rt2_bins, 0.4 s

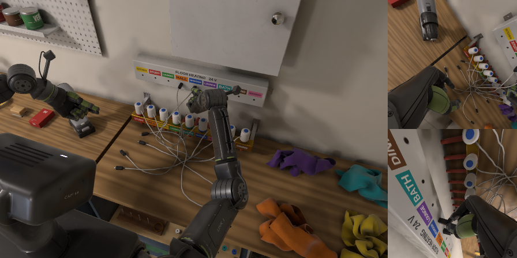R 709 -37 247, 71 71 -5, 1 -8 -100, 0, tips 14 38 124, 16 53 126, 7 43 71, -10 40 63, -21 39 56. L 438 220 299, 24 -86 -44, -37 -50 78, 16, tips 15 -25 124, 15 -68 125, 7 -44 74, -10 -40 66, -21 -39 59. Base. Camera -59 -299 875, 66 22 -72, 33 -94 1

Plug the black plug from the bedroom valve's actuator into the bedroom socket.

0 130 127 128 128 128 128 254 128 126 130 128 131 129 128 128 126 128 129 126 128 129 128 128 128 128 128 128 128 213 128 128 128 128 128 128 128 128 128 128 128 128 128 128 128 128 128 128
